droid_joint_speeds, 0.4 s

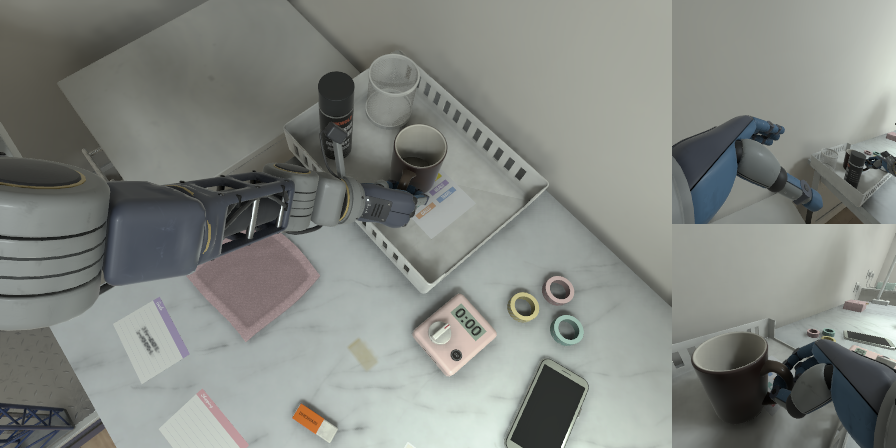R joints 70 72 40 102 -1 -37 12, 733 -486 808, 69 22 -69, 37 -93 7, 0, tips 15 34 90, 17 44 91, 5 37 54, -8 36 48. L joints 29 23 12 132 -79 -65 85, 633 65 1068, 4 -88 -48, -96 10 -25, 81, tips 13 10 103, 18 -89 104, 3 -89 105, -11 -90 102. Torso joints 536. Camera 437 -685 1474, 24 31 -92, 79 -62 0

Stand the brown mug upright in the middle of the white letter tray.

[0.00, 0.00, 0.00, 0.00, 0.00, 0.00, 0.00, 0.72, -0.004, -0.049, 0.004, -0.007, 0.045, 0.003, 0.000, 0.001, 0.008, 0.000, -0.005, 0.014, 0.00, 0.00, 0.00, 0.00, 0.00, 0.00, 0.00, 0.00, 0.000, 0.000, 0.000, 0.000, 0.000, 0.000, 0.000, 0.000, 0.000, 0.000, 0.000, 0.000, 0.000]
